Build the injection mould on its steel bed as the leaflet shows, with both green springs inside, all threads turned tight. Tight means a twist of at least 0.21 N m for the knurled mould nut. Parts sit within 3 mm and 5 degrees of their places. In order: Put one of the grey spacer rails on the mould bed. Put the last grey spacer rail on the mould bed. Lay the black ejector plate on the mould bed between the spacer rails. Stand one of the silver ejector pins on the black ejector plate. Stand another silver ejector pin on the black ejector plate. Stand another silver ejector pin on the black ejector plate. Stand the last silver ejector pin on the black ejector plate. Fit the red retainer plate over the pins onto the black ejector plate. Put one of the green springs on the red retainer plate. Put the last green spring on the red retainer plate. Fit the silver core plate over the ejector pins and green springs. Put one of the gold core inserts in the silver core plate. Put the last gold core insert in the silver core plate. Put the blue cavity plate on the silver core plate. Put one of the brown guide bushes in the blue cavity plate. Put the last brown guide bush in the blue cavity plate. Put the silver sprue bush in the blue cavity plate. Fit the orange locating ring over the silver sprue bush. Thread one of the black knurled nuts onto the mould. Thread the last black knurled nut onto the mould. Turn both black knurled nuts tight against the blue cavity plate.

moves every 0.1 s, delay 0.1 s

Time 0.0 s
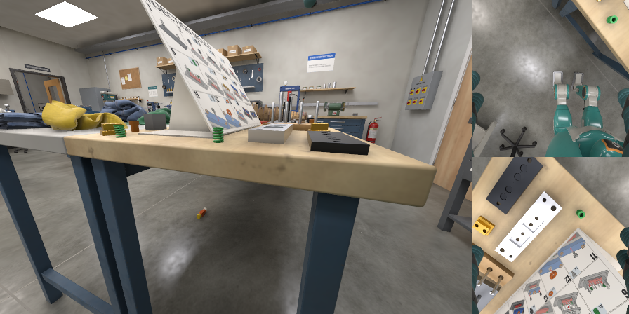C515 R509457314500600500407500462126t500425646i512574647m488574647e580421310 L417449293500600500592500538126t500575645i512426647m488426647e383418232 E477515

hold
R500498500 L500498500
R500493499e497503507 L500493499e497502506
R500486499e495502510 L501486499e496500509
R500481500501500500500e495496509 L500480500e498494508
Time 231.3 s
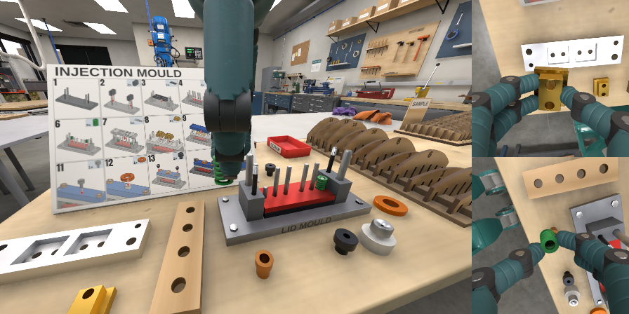C523 R490514278500600500487500599018t500486645i512513647m488531647e558466308 L421512273500600500598500520016t500517645i512483646m488483646e375462215 E479523

E432488
hold
hold
hold
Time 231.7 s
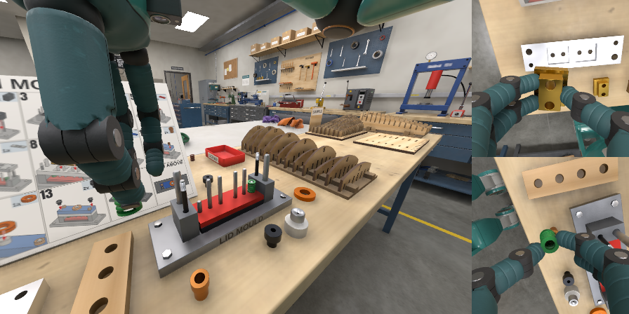C521 R478515274500600500465500594018t500486645i512513647m488531647e537467320 L412513254500600500591500542016t500517645i512483646m488483646e381463187 E465520

hold
hold
hold
R502500513501500501500
R505500528503500502500
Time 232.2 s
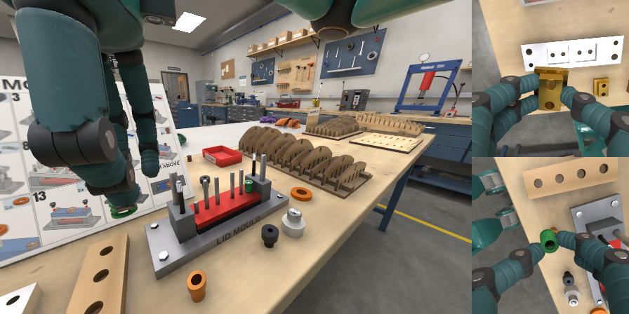C521 R478515276499600501464499593018t500486645i512513647m488531647e538467320 L412513253500600500591500542016t500517645i512483646m488483646e381463186 E465520

R507500542504501503500
R508500550505501504500
R509502553505500505500
R508506549505500504500
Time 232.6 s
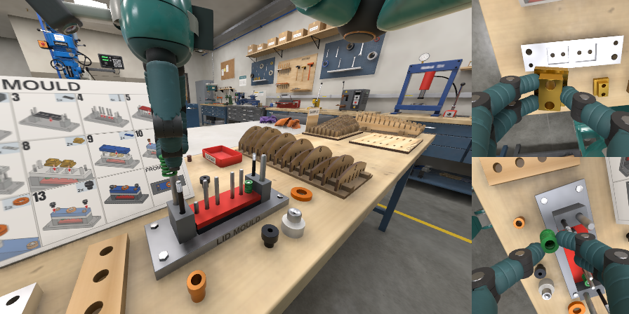C521 R481515297494600507465491593018t500486645i512513647m488531647e553467323 L412513254500600500591500542016t500517645i512483646m488483646e381463186 E465520

R505520531503500502500
R502532513
R500534503
R500527500
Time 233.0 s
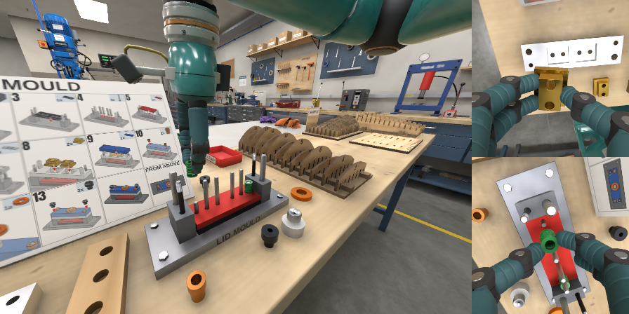C521 R483526305492599509465489593018t500486645i512513647m488531647e558473323 L412513253500600500591500542016t500517645i512483646m488483646e381463186 E465520

R500515499
hold
R500500499
hold
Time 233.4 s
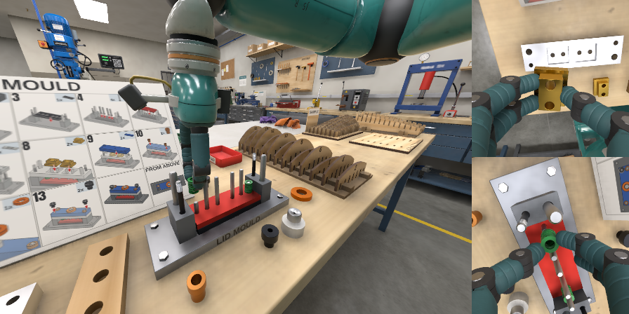C521 R483530305492599509465489593018t500486645i512513647m488531647e558476323 L412513253500600500591500542016t500517645i512483646m488483646e381463186 E465520

R500501500
R501504501498500500500
R501508501496500500500
R501511500496500500500
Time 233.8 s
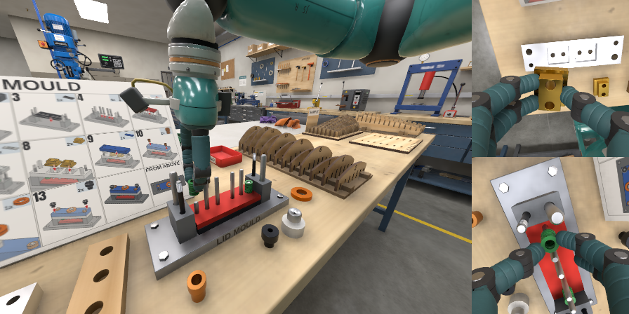C521 R483532305492599506465491593018t500486645i512513647m488531647e559477323 L412513254500600500591500542016t500517645i512483646m488483646e381463186 E465520

R501513500496500500500
R500511500
R500507500
R500503500
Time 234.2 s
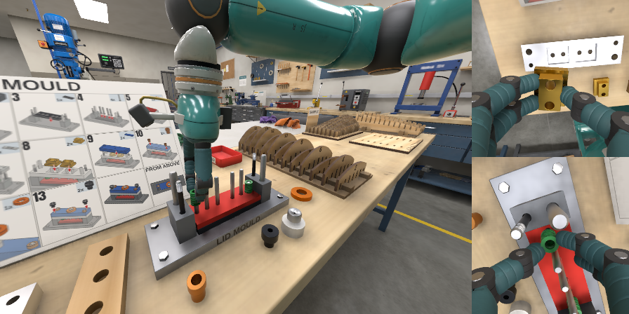C521 R483537305492600503465495594018t500486645i512513647m488531647e560479322 L412513253500600500591500542016t500517645i512483646m488483646e381463186 E465520

R500501500
hold
hold
R500506500
R500511500 Lt500482493i500516494m500514495
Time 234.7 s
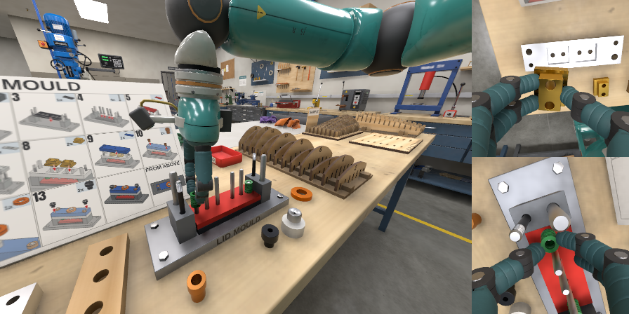C521 R483537305492600503465494594018t500486645i512513647m488531647e560480322 L412513253500600500591500542016t500517645i512483646m488483646e381463186 E465520

R500511500
R500508500
R500505500
hold
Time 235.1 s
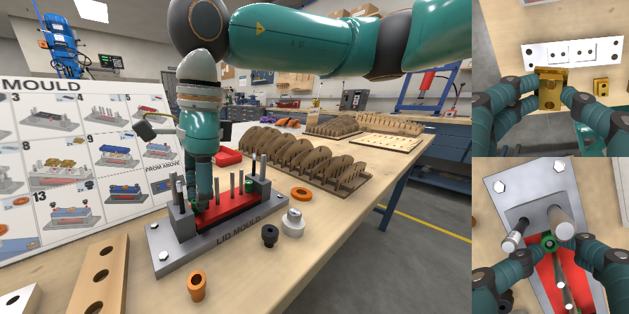C521 R483541305492600503465494594018t500487645i512513647m488531647e560482322 L412513253500600500591500542016t500517645i512483646m488483646e381463186 E465520

hold
Rt500499500i500496499 L489500493
Rt500499500i500499500 L476500485
Ri500501500m500501500 L463499477
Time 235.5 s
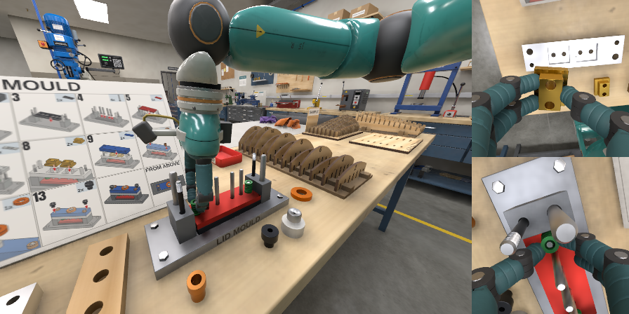C521 R483542305492600503465494594019t500486645i512513648m488531647e560482322 L409513251500600500591500542016t500517645i512483646m488483646e380462181 E465520

R500498499t500499500i500502500m500503500 L456499472
R500487499t500497500i500504500m500504500 L453499471
R500473500t500496500i500505500m500505500 L452500471
R500460500t500485500i500517499m500512500 L454500471
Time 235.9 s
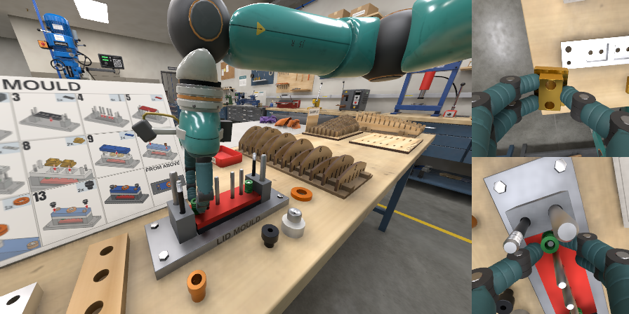C521 R483538305492600503465494594024t500483645i512516648m488533647e560479322 L390513240500600500591500542016t500517645i512483646m488483646e381460164 E465520

R498454498t500477500i500523499m500519500 L456500472
R485461489500499499500t500476500i500524499m500519500 L464500477
R470475479499497498500m500511500 L474501483
R460488472499496498500i500508500m500502500 L487501492
